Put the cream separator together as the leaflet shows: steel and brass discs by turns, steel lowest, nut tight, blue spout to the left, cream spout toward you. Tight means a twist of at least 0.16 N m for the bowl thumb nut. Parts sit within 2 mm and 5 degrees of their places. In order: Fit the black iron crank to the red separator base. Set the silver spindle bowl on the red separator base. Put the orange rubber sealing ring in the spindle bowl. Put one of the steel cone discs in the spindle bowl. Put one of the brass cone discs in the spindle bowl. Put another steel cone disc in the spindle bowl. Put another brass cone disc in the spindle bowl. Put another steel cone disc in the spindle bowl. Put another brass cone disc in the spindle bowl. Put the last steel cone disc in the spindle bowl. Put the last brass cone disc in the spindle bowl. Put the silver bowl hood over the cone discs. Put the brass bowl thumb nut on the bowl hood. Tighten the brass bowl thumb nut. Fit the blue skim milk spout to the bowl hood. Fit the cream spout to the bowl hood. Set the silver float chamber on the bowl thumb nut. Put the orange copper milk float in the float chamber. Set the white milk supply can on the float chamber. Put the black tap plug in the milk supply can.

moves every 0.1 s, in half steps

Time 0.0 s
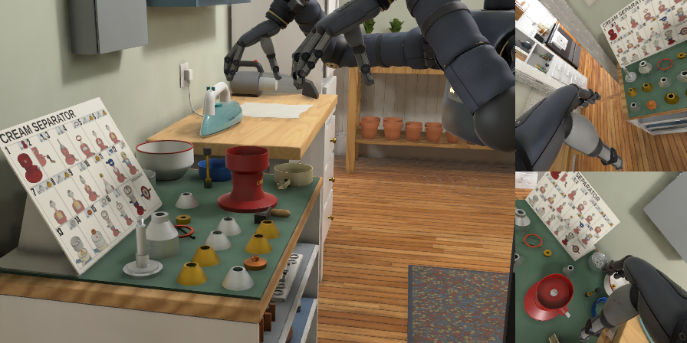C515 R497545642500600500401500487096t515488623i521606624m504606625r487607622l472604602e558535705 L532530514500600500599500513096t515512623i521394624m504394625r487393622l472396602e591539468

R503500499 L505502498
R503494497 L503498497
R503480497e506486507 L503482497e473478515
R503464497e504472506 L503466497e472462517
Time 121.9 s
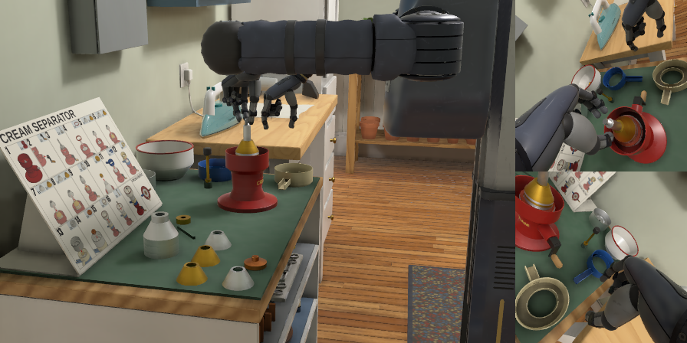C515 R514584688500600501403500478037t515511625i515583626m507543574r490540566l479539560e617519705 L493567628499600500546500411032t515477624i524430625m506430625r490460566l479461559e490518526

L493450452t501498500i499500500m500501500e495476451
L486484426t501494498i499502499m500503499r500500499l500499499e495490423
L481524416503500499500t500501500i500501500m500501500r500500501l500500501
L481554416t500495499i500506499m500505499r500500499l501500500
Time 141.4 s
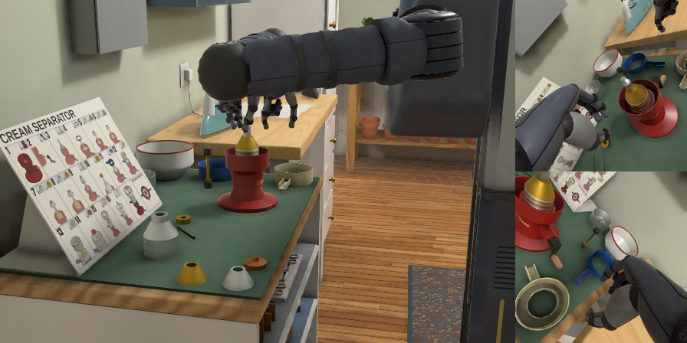C515 R514584688500600501403500478037t515511625i515583626m507543574r490540566l479539560e617518705 L491568601493599509564511424014t515468624i524438625m506438625r490460566l479461559e492525499

L501546397496496499500
L501544397496496499500
L501544397499496497500
L499544397499496497500e558506400
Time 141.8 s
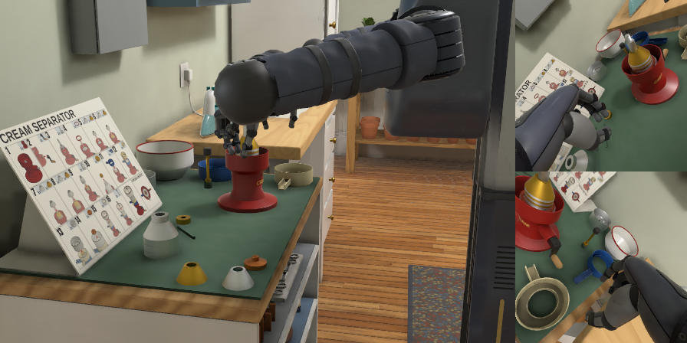C515 R514584688500600501403500478037t515511625i515583626m507543574r490540566l479539560e617519705 L490578579494600507566509426014t515468624i524438625m506438625r490460566l479461559e501530476

L499546397496494499500e561498408
L500544399496494499500
L500544399497496497500
L500544399499496497500
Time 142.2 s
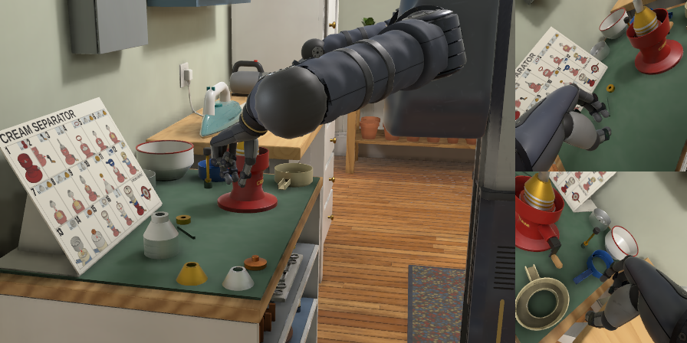C515 R514584688500600501403500478037t515511625i515583626m507543574r490540566l479539560e617519705 L490587557495600505569507428014t515468624i524438625m506438625r490460566l479461559e516530456

L499544397498496499500
L499546397496496499500
L500546399497496497500
L501542404499496497500
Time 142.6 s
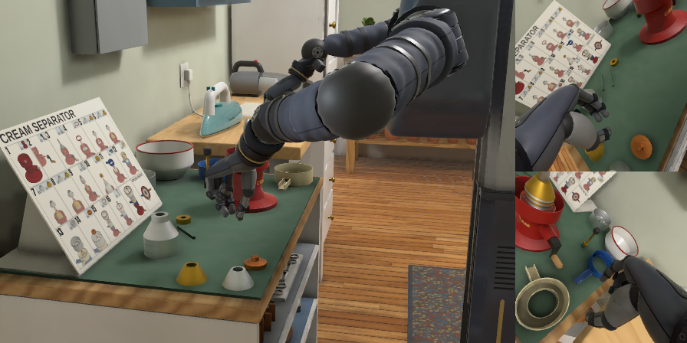C515 R514584688500600501403500478037t515511625i515583626m507543574r490540566l479539560e617519705 L489596534497600503571505430014t515468624i524438625m506438625r490460566l479461559e535526442

L498540409498496499500
L500532427498496499500
L502522451
L501514475498498499500
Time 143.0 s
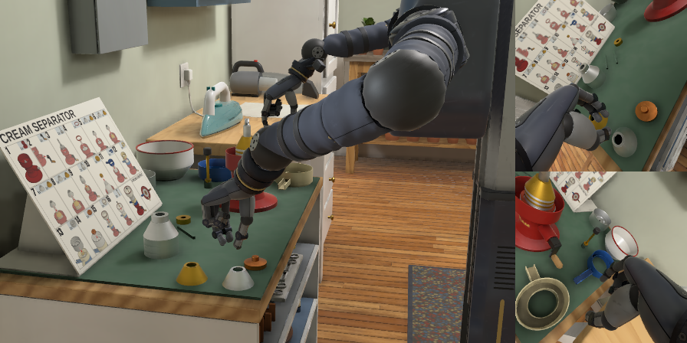C515 R514584688500600501403500478037t515511625i515583626m507543574r490540566l479539560e617519705 L488603519497600503573504432014t515468624i524438625m506438625r490460566l479461559e546523437

L502506490
hold
hold
hold
hold
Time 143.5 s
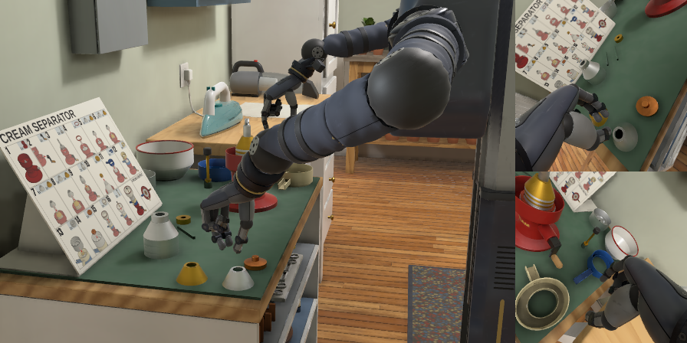C515 R514584688500600501403500478037t515511625i515583626m507543574r490540566l479539560e617519705 L488604517497600502573503432014t515468624i524438625m506438625r490460566l479461559e547522437

L503502503
L502502505
hold
hold
hold
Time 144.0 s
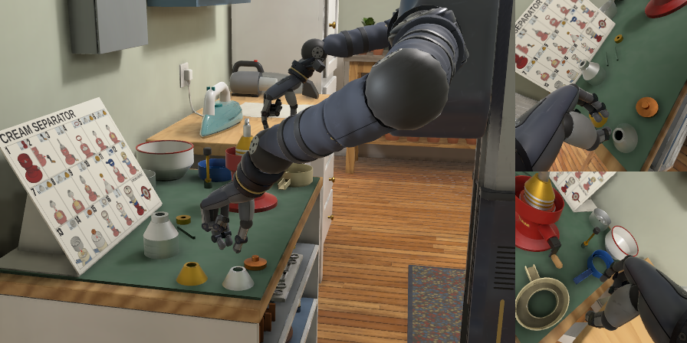C515 R514584688500600501403500478037t515511625i515583626m507543574r490540566l479539560e617519705 L488604518497600502574503432014t515468624i524438625m506438625r490460566l479461559e547523437

L504514501
L504528501
L504542501
L504548500
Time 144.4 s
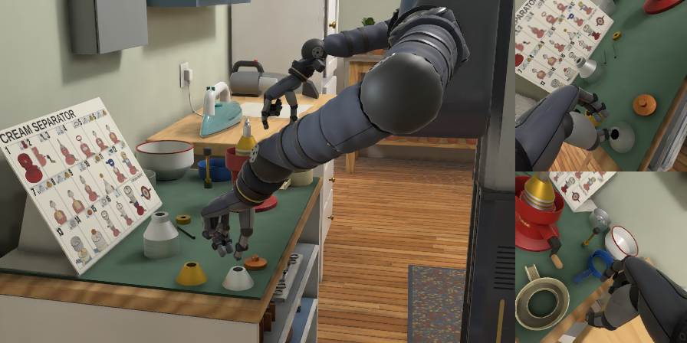C515 R514584688500600501403500478037t515511625i515583626m507543574r490540566l479539560e617519705 L488607518497600502573503432014t515468624i524438625m506438625r490460566l479461559e545524437

L504542501502500501500
L502528501
L502514501
L504506500t500497500i500502500m500504500
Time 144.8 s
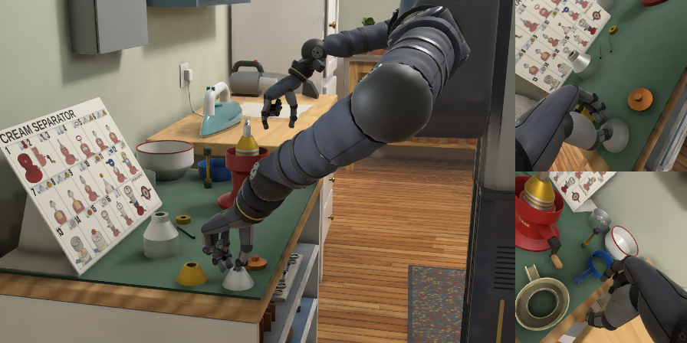C515 R514584688500600501403500478037t515511625i515583626m507543574r490540566l479539560e617519705 L488615518497600503573504432014t515467624i524438625m506438625r490460566l479461559e543527439

Li500503500
L505502498m500504500
L507500498t500497500i500503500m500505500
L507500498t500497500i500504500
